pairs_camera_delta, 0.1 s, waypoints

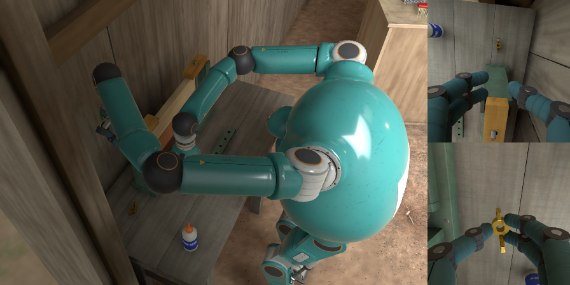R -87 100 1323, -1 65 76, 95 24 -20, 11, tips 0 -15 145, 12 14 147, -12 12 146. L -264 5 1129, -2 70 71, -92 -28 25, 22, tips 0 19 144, 12 -20 145, -12 -20 145. Base. Camera 1162, 0 -66 -75

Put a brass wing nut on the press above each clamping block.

R: position x=+22 y=-75 z=-9 rotation rx=+0.1 ry=-0.5 rz=-1.4 grip=-11 thumb thumb_x=+0 thumb_y=+19 thumb_z=-9 index index_x=+0 index_y=-17 index_z=-8 middle middle_x=+0 middle_y=-13 middle_z=-6 | L: position x=-10 y=+63 z=+33 rotation rx=+0.0 ry=+0.1 rz=-0.1 grip=+9 thumb thumb_x=+0 thumb_y=+5 thumb_z=+2 index index_x=+0 index_y=-3 index_z=+1 middle middle_x=+0 middle_y=-3 middle_z=+1 | base forward=+1 left=+0 turn_left=+0.0
